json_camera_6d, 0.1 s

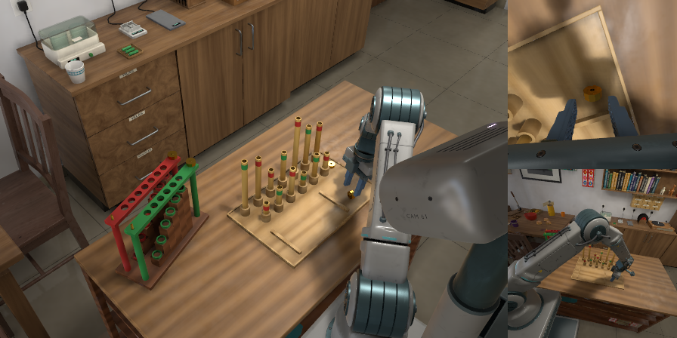R 301 55 1482, -15 77 63, 48 61 -63, 40. Base. Camera 1119, 0 -72 -69
{"arm": {"position": [0.301, 0.055, 1.482], "rotation": [0.867, -0.206, 0.454, 0.477, 0.608, -0.635], "gripper": 0.040}, "base": [0.000, 0.000, 0.000]}

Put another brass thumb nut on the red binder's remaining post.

{"arm": {"position": [0.304, 0.057, 1.486], "rotation": [0.831, -0.060, 0.553, 0.469, 0.609, -0.640], "gripper": 0.040}, "base": [0.000, 0.000, 0.000]}
